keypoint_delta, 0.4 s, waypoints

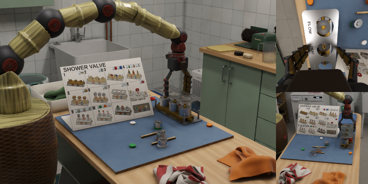R 195 625 1830, 1 100 0, -85 1 -53, 109. Base. Camera 755, 0 32 95, 100 -1 0

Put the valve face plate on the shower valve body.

R501529499491500496509501507 B500500500
